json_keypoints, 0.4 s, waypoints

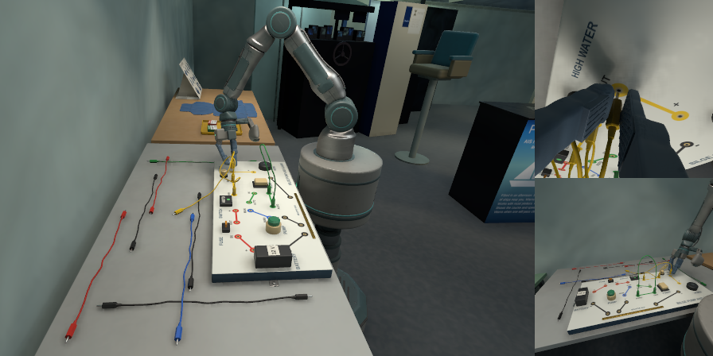R 435 127 64, -25 33 -91, -84 -53 4, 12. Base. Camera 56 1347 629, 17 -88 -44, -97 -22 7
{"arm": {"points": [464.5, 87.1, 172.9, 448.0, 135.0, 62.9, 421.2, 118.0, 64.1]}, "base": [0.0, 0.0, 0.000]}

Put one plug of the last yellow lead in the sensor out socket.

{"arm": {"points": [463.8, 87.8, 167.2, 445.9, 133.8, 57.0, 422.6, 119.1, 58.1]}, "base": [0.6, -1.0, 0.000]}
